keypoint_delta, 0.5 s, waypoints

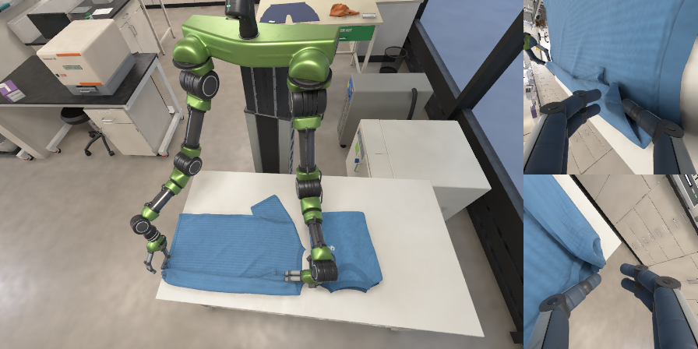R -581 1121 253, -3 60 -80, -62 -64 -45, 27, tips 0 -22 146, 12 22 147, -12 22 147. L 39 1119 197, -75 66 7, 66 75 -6, 27, tips 0 22 145, 12 -21 146, -12 -21 146. Base. Camera 1960, -6 83 56, 100 8 0

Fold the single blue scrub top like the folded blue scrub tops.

R471467529496497498502503502t500500500i500500500m500500500 L531470500496497501502504500t500501500i500499500m500499500 B500500500
